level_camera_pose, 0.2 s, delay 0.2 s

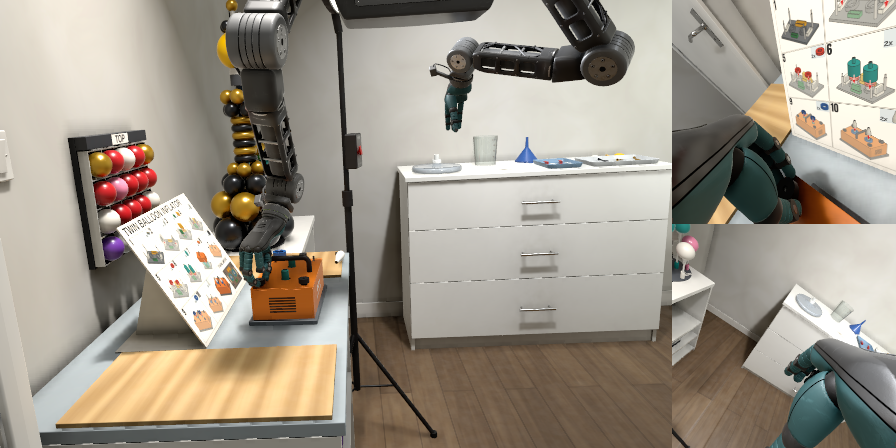R 341 82 1591, 0 100 0, 7 0 100, 96, tips 15 -12 123, 21 106 124, 4 106 125, -13 107 122. L -196 371 1138, 0 100 -1, 52 1 85, 22, tips 15 -24 124, 23 -61 125, 6 -61 125, -10 -40 66. Base. Camera 476, -1 22 98, 100 6 0
R585520648500600500507500600096t500500500i500500500m500500500r500500500 L451593535500600499552501585022t500500500i500500500m500500500r500500500 B500500500

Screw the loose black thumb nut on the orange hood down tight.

L451593535500600500586500551018t501496500i500503500m500501500r500500499
